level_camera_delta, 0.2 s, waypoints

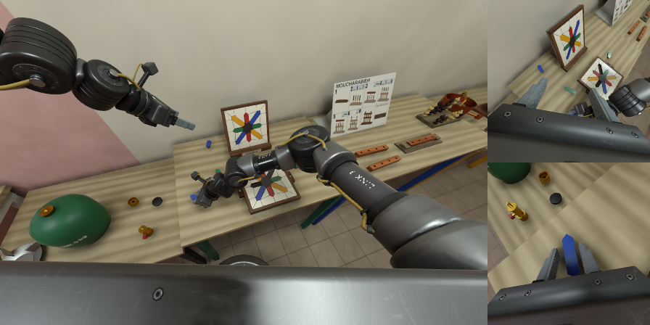R -201 663 302, -61 78 14, 23 0 97, 39. L -194 332 415, 44 77 47, 73 0 -69, 80. Base. Head 1 53. Camera 1487, 0 80 60, 100 0 0

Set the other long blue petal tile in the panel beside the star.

R501500500500500500474 L500500500 B500500500
